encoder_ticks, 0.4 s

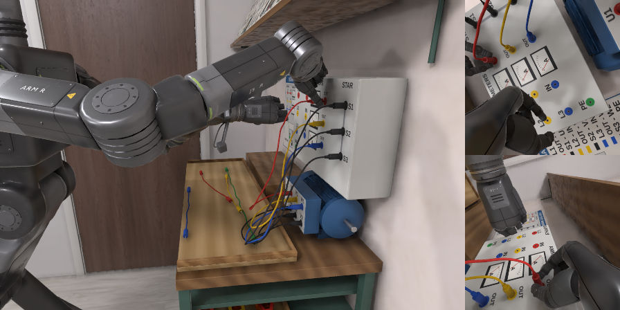R joints 79 24 -51 57 105 -51 -80, 694 -84 357, 64 33 -69, -1 91 42, 2, tips 17 34 125, 16 57 126, 7 45 63, -10 43 56, -22 42 51. L joints 52 7 -49 88 -30 -70 -19, 650 85 286, 68 71 -17, -73 68 -10, 10, tips 15 -29 125, 15 -65 125, 6 -43 74, -10 -40 66, -21 -39 60. Torso joints 368. Base. Camera 415 -754 418, 11 96 -28, 99 -11 -1
2949,2326,1464,2699,3242,1464,1136,2,17,34,125,16,57,126,7,45,63,-10,43,56,-22,42,51,2635,2123,1485,3052,1710,1247,1836,10,15,-29,125,15,-65,125,6,-43,74,-10,-40,66,-21,-39,60,368,0,0,2048

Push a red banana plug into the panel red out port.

2928,2356,1458,2769,3218,1501,1170,7,17,30,125,15,60,125,7,45,62,-10,43,56,-21,41,51,2635,2124,1485,3055,1710,1245,1836,10,15,-29,125,15,-65,125,6,-44,74,-10,-40,66,-21,-39,60,368,0,0,2048
